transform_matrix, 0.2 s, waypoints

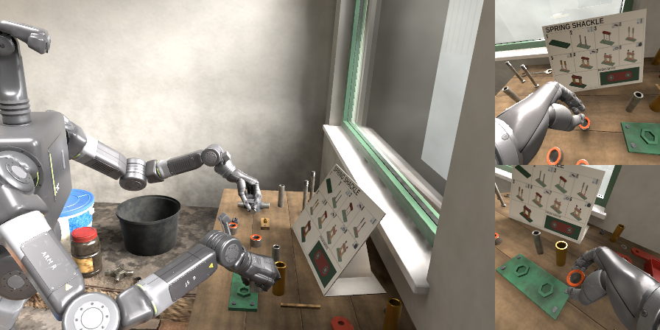R 578 -189 100, 3 44 -90, 100 -5 2, 33, tips 15 21 124, 24 68 125, 6 71 124, -10 42 56, -22 42 51. L 641 162 150, 8 -47 -88, -99 -12 -2, 3, tips 15 -38 125, 24 -55 126, 6 -57 126, -10 -40 66, -22 -39 60. Base. Camera 342 -1057 739, 21 92 -33, 98 -22 3
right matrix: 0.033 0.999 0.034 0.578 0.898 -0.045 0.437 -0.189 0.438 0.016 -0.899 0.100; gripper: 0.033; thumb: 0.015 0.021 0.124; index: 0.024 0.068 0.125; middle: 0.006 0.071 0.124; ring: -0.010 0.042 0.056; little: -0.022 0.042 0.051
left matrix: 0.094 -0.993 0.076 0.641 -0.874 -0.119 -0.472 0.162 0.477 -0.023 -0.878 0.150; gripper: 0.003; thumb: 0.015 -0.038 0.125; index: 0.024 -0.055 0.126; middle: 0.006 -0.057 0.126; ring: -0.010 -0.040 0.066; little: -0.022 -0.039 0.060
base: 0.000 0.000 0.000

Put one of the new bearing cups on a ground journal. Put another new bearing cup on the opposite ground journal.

right matrix: 0.033 0.999 0.035 0.578 0.898 -0.045 0.437 -0.189 0.438 0.017 -0.899 0.100; gripper: 0.018; thumb: 0.017 0.042 0.119; index: 0.022 0.056 0.122; middle: 0.006 0.063 0.122; ring: -0.011 0.042 0.056; little: -0.021 0.041 0.051
left matrix: 0.079 -0.994 0.073 0.645 -0.824 -0.106 -0.557 0.174 0.562 -0.016 -0.827 0.140; gripper: 0.033; thumb: 0.015 -0.020 0.125; index: 0.024 -0.074 0.126; middle: 0.006 -0.074 0.126; little: -0.021 -0.039 0.059
